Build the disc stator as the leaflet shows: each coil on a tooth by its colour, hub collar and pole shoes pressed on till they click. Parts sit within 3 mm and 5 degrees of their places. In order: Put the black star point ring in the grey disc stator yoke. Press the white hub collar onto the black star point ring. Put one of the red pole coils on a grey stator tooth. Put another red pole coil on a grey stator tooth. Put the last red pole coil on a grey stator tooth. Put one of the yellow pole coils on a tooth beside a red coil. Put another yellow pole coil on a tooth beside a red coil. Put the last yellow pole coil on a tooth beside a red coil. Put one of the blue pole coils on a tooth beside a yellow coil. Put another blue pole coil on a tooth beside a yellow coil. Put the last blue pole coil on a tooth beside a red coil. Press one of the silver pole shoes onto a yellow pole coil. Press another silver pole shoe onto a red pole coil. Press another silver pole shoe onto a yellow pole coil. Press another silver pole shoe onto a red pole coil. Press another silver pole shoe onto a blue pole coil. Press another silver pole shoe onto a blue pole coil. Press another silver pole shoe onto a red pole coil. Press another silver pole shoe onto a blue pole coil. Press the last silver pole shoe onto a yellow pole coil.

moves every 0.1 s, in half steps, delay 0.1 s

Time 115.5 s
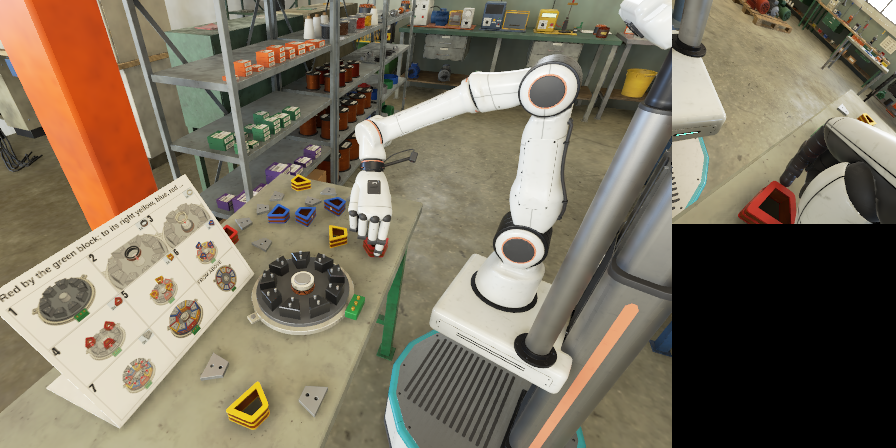C535 R528658448500600500495500400035t522528677i522605678m509562605r486557594l469556584e603548433

Rt500504500i500495500
Rt500504500i500495500
Rt500504499i500495499m500500499r500500499
Rt501513497i501486496m500500496r500500496l501500497
R500498500t502523495i503477494m500500495l501501496
Rt502525494i503476494m500500495r500500496
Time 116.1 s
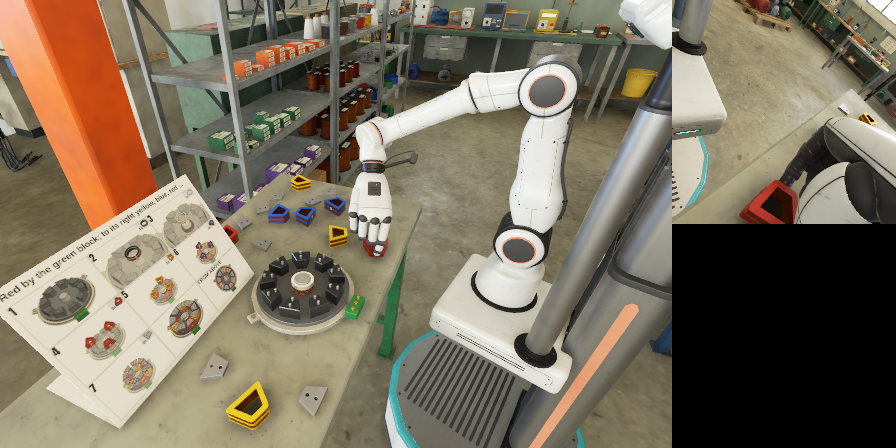C535 R528659448500600500495500400028t522531676i522600678m509562604r486557593l470556583e603548433

Rt502525494m500500496r500500496l501501496
Rm500500496r500500496
Ri503476494m500500496r500501496l500501497
Rm500500496r500501496l500501497
Rm500500496r500501496l500501497
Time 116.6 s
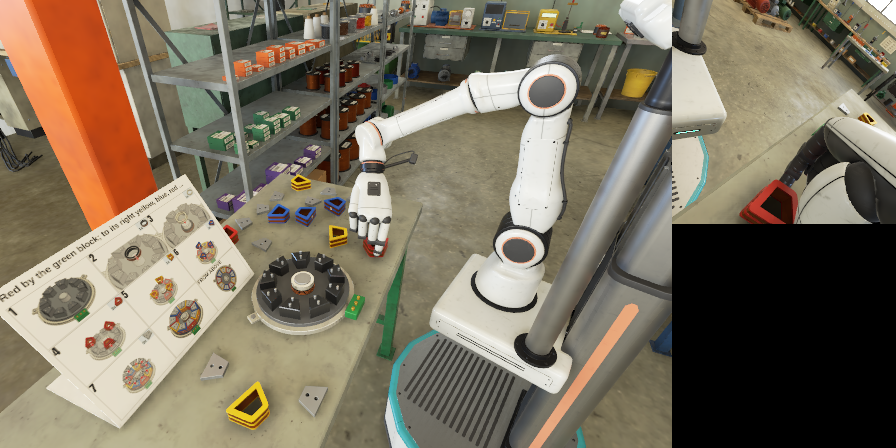C535 R528659448500600500495500400027t522532676i522599678m509562596r486557586l470557577e603548433

Rm500500496r499501496l500501497
hold
R501496498m500501497r499502498l500501498
hold
R501488498500502500500
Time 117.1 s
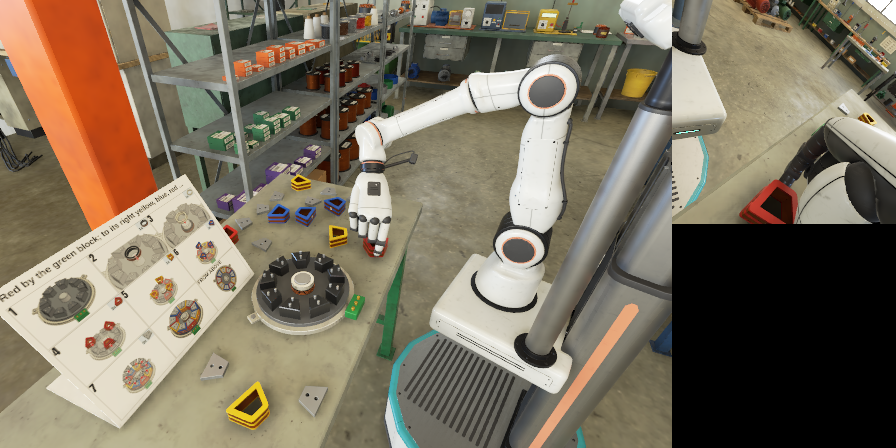C535 R528659448500600500495500400027t522532676i522599678m509562590r486558581l469559573e603548433

R499476496500506500500m500501499r500502499
R492462485500518500500
R481452467500538500500
R474448454500552500500
R470452447499562502500
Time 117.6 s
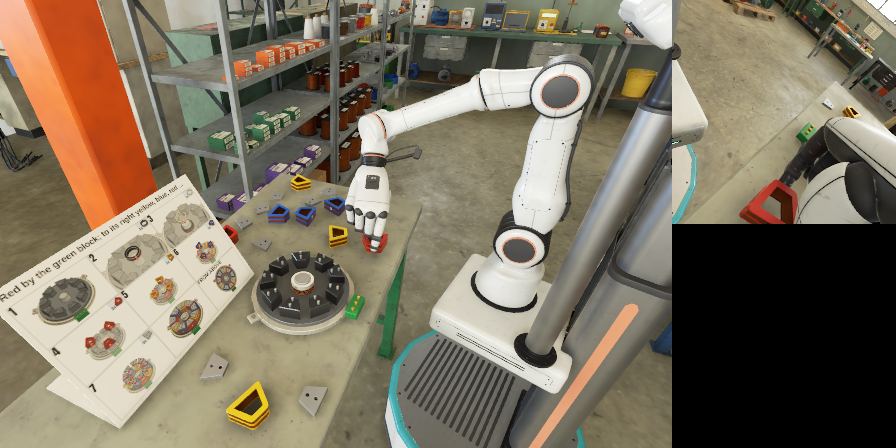C535 R525652444500600500480501402028t522532676i522599678m509564589r486561580l469560572e609548429

R469460444499564502500
R471464445499562504500
R472468449501558504500
R474472454501552504500
R477478458499548504500
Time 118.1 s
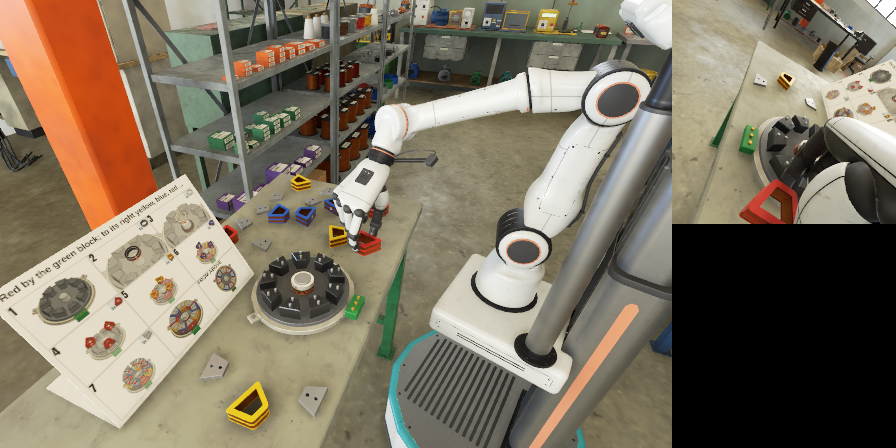C535 R516641429502600501429502430028t522532676i522599678m509564589r486561580l469560572e628549421

R478482462499546504500
R479484464501544504500
R481484465501540504500
R483486468499538504500
R482490469499536504500
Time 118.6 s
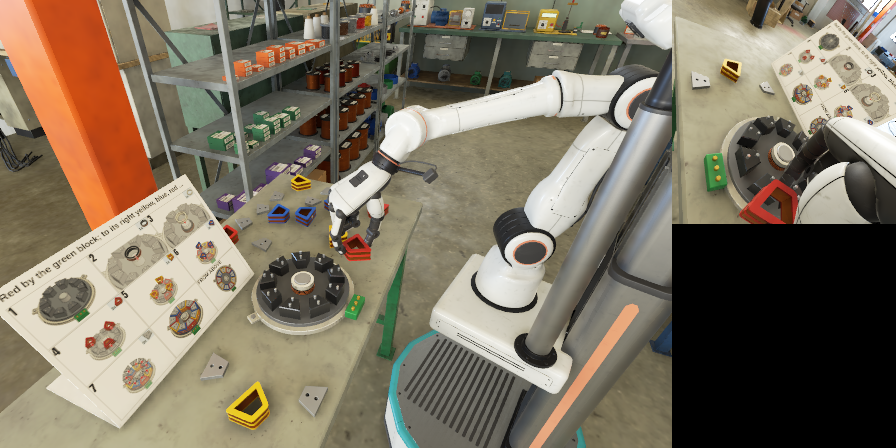C535 R510637418502600501406502466028t522532676i522599678m509564589r486561580l469560572e639551424

R480490469501534502500
R482490469501534502500
R482494469499536502500
R482496469499536502500
R481500467500536500500
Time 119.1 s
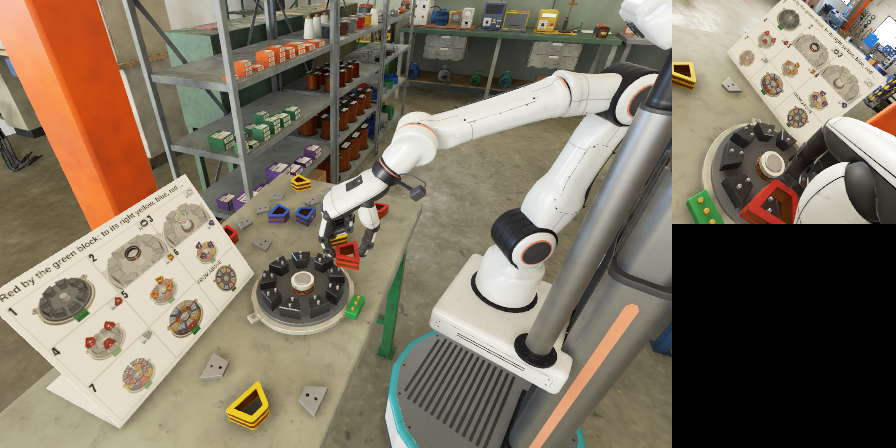C535 R505635410501600500400501500028t522532676i522599678m509564589r486561580l469560572e638551430

R478506464500540500500
R476516461500546500500
R480524469499536502500
R489528482499520502500
R497520495500508500500
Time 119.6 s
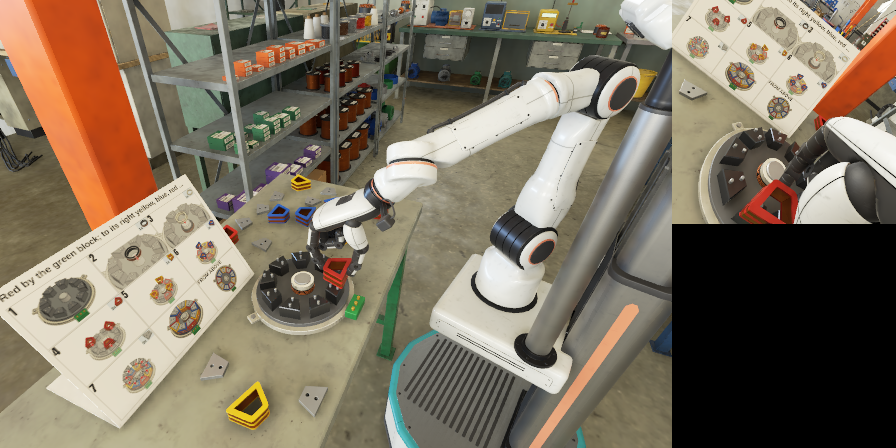C535 R498639400500600499408501538028t522532676i522599678m509564589r486561580l469560572e623548430

hold
R502498501
hold
hold
R501504502502500501500
R501512504502502499500
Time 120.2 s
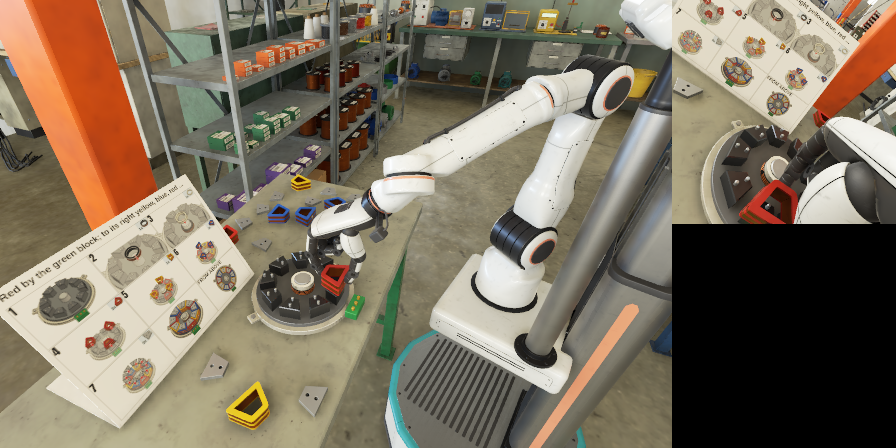C535 R498641399501600500408501540028t522532676i522599678m509564589r486561580l469560572e622548430

R499518502
R499518502
R501518502
R503516503
R504522501
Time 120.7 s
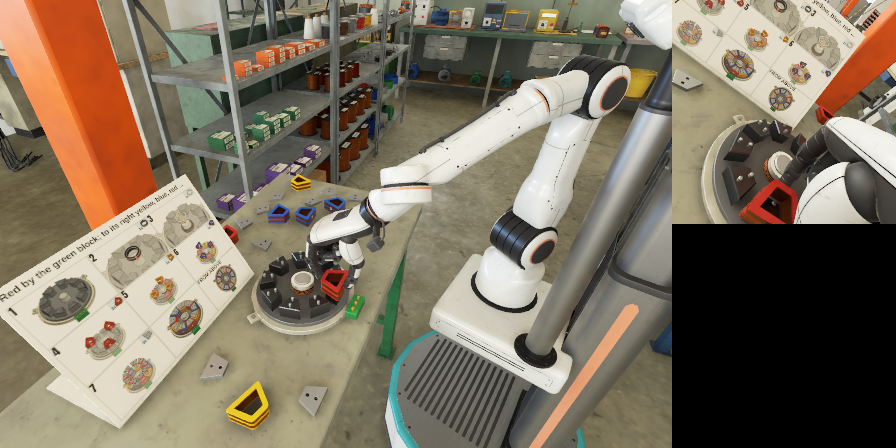C535 R498646400501600501409501541028t522532676i522599678m509564589r486561580l469560572e620548429

R500528500
R500528500
R502520501
R502510501
hold
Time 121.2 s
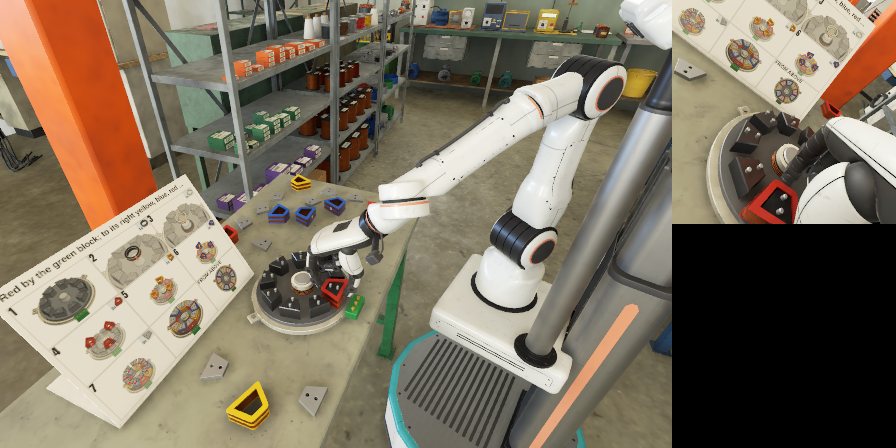C535 R498653400501600501409501541028t522533676i522600678m509564589r486561580l469560572e617548428

hold
Rt502516497i501484497
R502494501t500504499i500496499
R501482502t500499500i500501500
R503466505500502500500t500498500i501501500
R510444522500510500500t500498500i501501500
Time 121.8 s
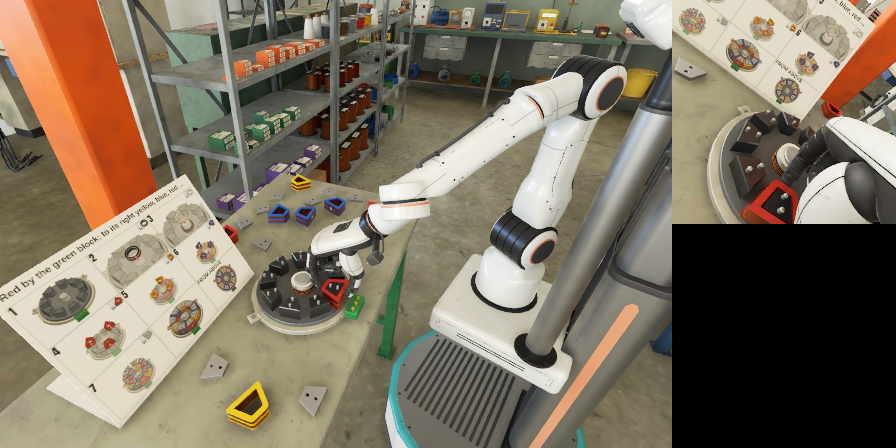C535 R498651400501600501409501541031t521531676i522601678m509564589r486561580l469560572e619548428

R518434543500518500500t500498500i500502500
R529452576500532500500t500493500i499508500m500498507r500499502l501497504
R539476604501546498500t500491500i499510500m500497510r500497509l500498504
R546492617501552498500t500492500i499508500m500498511r500498506l501498508
R547498621502554499500m500500509l501499505
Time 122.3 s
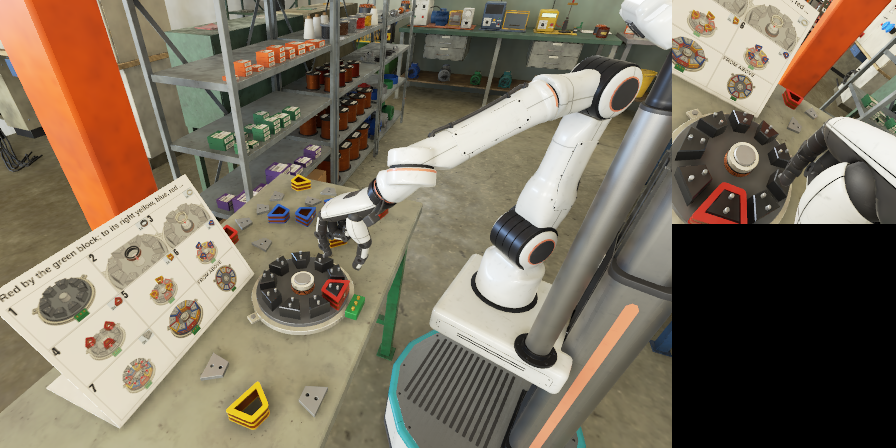C535 R504640415501600500421501561040t521524676i522609678m509562595r486559583l469557576e628549431

R547502621502554499500m500501506r500500503l500500502
R545506620502554499500l500500502
R547510619505552497500m500500502r500500503l500500502
R547510619505552497500r500500503l501500502
R545512618505554497500r500500503l501500502
